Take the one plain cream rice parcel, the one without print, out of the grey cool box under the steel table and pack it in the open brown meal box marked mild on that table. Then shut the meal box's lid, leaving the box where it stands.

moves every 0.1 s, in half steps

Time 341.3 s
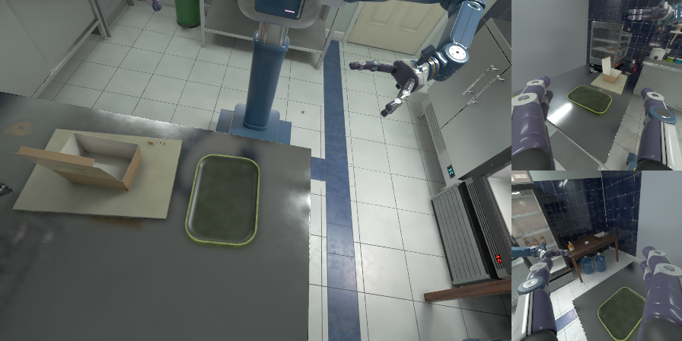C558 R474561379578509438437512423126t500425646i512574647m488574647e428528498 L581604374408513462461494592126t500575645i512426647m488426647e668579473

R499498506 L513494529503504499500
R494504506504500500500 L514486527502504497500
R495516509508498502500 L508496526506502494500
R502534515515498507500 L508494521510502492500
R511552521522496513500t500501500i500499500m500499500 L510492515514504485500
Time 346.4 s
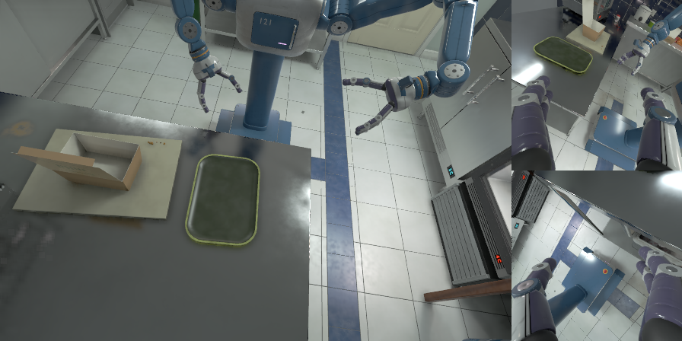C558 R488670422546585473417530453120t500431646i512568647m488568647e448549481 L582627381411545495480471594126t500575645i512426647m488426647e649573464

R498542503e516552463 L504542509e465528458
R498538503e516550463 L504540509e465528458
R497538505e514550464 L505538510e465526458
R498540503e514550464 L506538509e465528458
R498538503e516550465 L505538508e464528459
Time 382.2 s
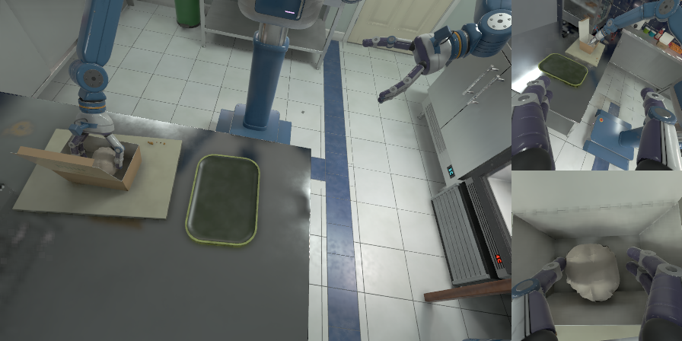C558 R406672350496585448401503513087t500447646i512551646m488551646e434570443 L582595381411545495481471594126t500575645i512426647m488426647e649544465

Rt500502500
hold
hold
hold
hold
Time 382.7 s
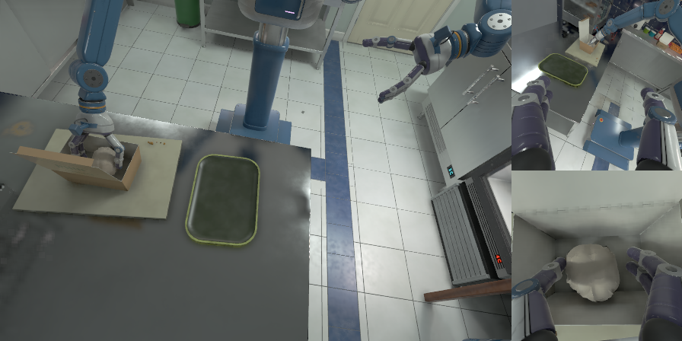C558 R406672350496585448401503513087t500447645i512551646m488551646e434570443 L582595381411545495481471594126t500575645i512426647m488426647e649544465

R497482505498500503500t500498500i500505500m500504500
R499460506495498504500t500494500i500507500m500507500
R501432503491494506500t500493500
R507412500488490509500t500495500
R518400490487488511500m500501500
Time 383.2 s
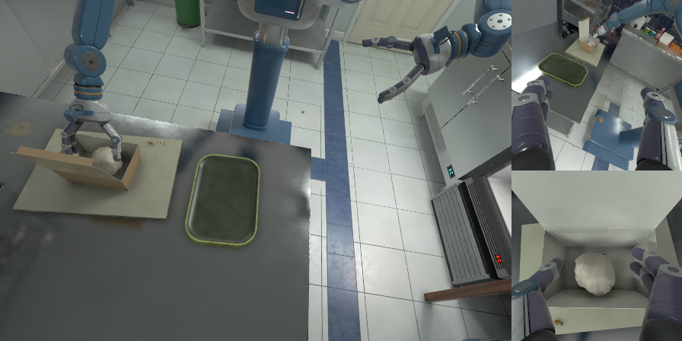C558 R407658349494581442400498507100t500441645i512558646m488558646e433561447 L582595381411545495481471594126t500575645i512426647m488426647e649544465

R529396480487488511500
R538400467488490512500
R545404457488490512500
R548414447491488511500
R548418440492488509500
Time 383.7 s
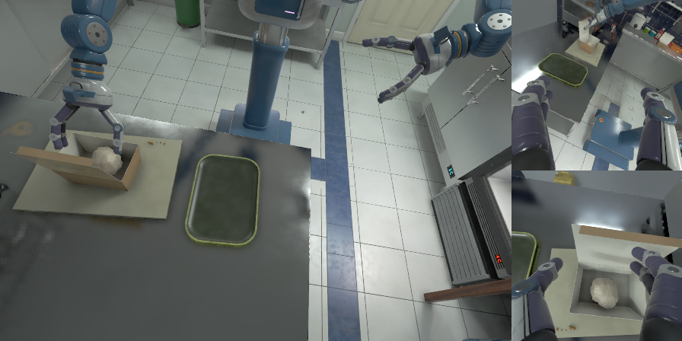C558 R419633336493575434401489497100t500441646i512558646m488558646e441549449 L582595381411545495481471594126t500575645i512426647m488426647e649544465

R544432431494488510500
R537452427496486511500
R528490435498486511500
R516528451502488508500
R507556474502492504500
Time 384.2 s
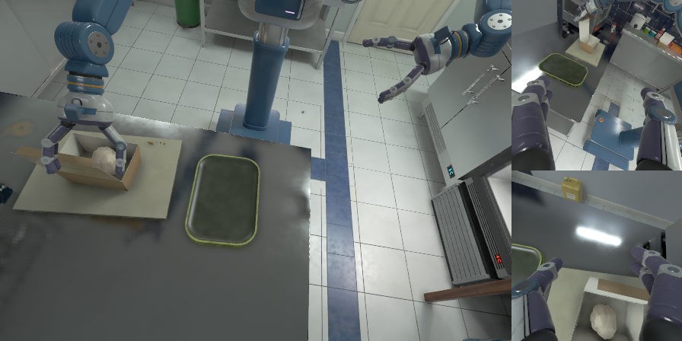C558 R425628317494573432403480486100t500441646i512558646m488558646e451559438 L582595381411545495480471594126t500575645i512426647m488426647e649544465

R506578501
R505586526
R506574541
R505540557504500498500
R506500576503500495500
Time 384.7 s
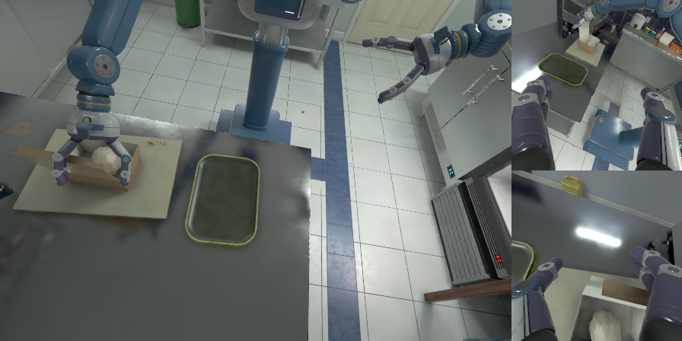C558 R425637319495572430403479486100t500441646i512558646m488558646e451565436 L582595381411545495481471594126t500575645i512426647m488426647e649544465

R510488592508502491500
R511496605512502488500 L506496513
R511510602514502488500
R508516596514502488500
R504528586514504488500
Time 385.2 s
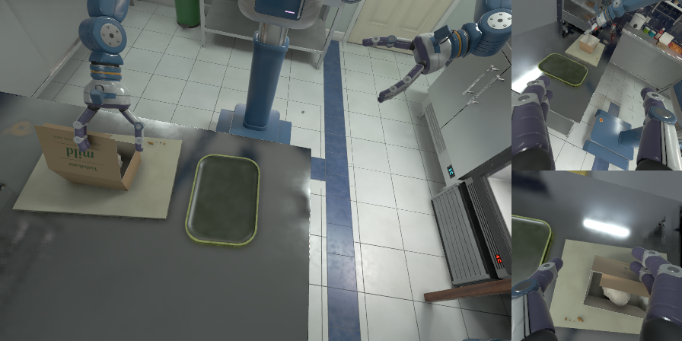C558 R428639343501578437401490486100t500441646i512558646m488558646e444547449 L582595381411545495481471594126t500575645i512426647m488426647e649544465

R503540581516504489500
R503550572516504489500
R502552559515504490500
R500552547511504493500
R498546534509502496500
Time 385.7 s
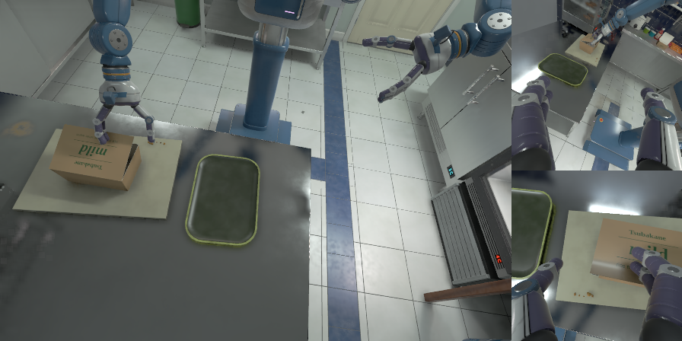C558 R429652358506584446401500489100t500441646i512558646m488558646e438547454 L582595381411545495481471594126t500575645i512426647m488426647e649544465

R498534522
R498524515
R499518513
R498514511
R498510508
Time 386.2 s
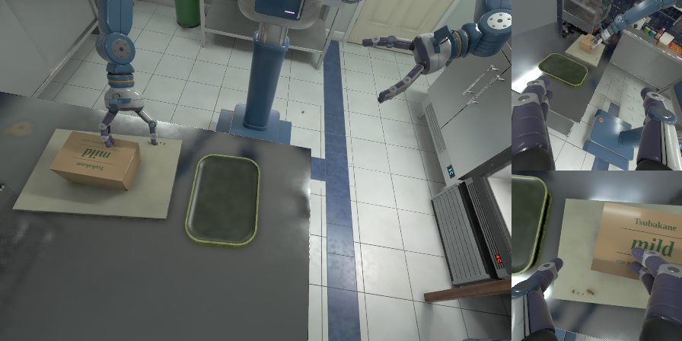C558 R429658360506585447401500489100t500441646i512558646m488558646e437549452 L582595381411545495481471594126t500575645i512426647m488426647e649544465

R499506506
R499502506
hold
hold
R498492508
